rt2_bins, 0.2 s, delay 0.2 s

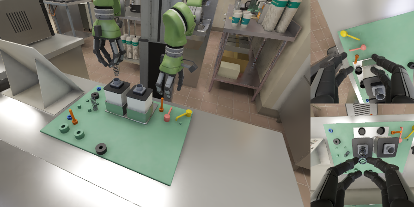R 466 -62 1083, 5 0 -100, 12 99 0, 16, tips 18 -15 147, 18 17 146, -18 11 144, -18 -9 144. L 450 173 993, 0 0 -100, 93 -38 0, 59, tips 18 29 147, 18 -46 152, -18 -30 147, -18 30 146. Base. Camera 965 235 1353, -75 -17 -64, -25 97 4

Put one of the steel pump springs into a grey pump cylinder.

0 128 128 128 128 128 128 253 128 126 129 128 131 129 128 130 129 128 126 129 128 128 128 128 128 128 136 128 128 128 128 128 128 128 128 128 128 128 128 128 128 128
